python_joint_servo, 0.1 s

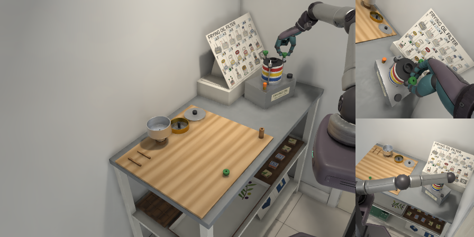R joints 84 68 35 38 4 68 -78, 356 -614 1114, 0 -1 -100, 100 6 -1, 21, tips 16 27 125, 24 63 126, 6 63 126, -10 40 66, -22 39 60. Torso joints 836. Base. Camera 198 854 1769, 39 -71 -59, -90 -42 -8
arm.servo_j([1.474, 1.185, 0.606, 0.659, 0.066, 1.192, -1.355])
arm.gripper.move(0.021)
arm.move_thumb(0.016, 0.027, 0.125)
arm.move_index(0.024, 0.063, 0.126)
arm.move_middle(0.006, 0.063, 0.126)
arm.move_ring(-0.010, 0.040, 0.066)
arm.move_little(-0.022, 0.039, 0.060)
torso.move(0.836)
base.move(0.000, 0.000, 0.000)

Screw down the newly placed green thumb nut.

arm.servo_j([1.502, 1.119, 0.582, 0.796, 0.089, 1.038, -1.224])
arm.gripper.move(0.005)
arm.move_thumb(0.016, 0.041, 0.121)
arm.move_index(0.023, 0.057, 0.124)
arm.move_middle(0.006, 0.058, 0.123)
arm.move_ring(-0.010, 0.040, 0.063)
arm.move_little(-0.021, 0.039, 0.058)
